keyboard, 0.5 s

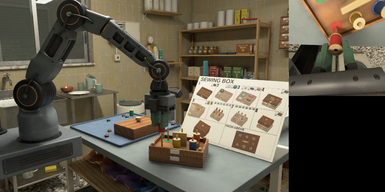R 50 244 849, 0 100 0, 80 0 -59, 25. Base. Camera 381, 0 17 99, 100 2 0

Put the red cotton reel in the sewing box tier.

> f28 x3
